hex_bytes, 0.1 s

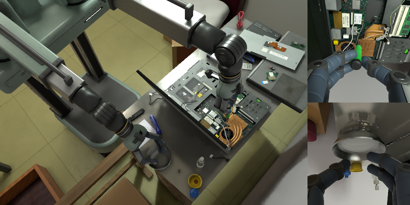R -60 783 220, 61 71 -36, 50 1 87, 26, tips 0 -22 146, 12 21 146, -12 21 147. L 184 689 353, 15 98 -13, 72 -2 69, 6, tips 0 11 145, 12 -11 146, -12 -13 147. Camera 828, -8 87 48, 100 10 0

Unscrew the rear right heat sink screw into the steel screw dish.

800800800800800800CB28008008008008008008008008007FF80E7FD7FE801525FFF800800800800800800800800800
